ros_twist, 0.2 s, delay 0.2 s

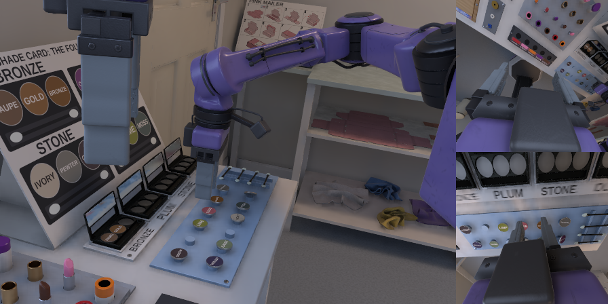R 389 -393 44, 1 0 -100, -29 -96 0, 36. L 513 0 294, 0 0 -100, 0 -100 0, 94. Base. Camera 480 336 409, -16 -92 -37, -99 13 10

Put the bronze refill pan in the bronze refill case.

right_twist: {linear: {x: -0.002, y: -0.002, z: -0.003}, angular: {x: 0.00, y: 0.00, z: 0.00}}
right_gripper: {position: 0.036}
left_twist: {linear: {x: 0.000, y: 0.000, z: 0.000}, angular: {x: 0.00, y: 0.00, z: 0.00}}
left_gripper: {position: 0.094}
cmd_vel: {linear: {x: 0.000, y: 0.000}, angular: {z: 0.00}}
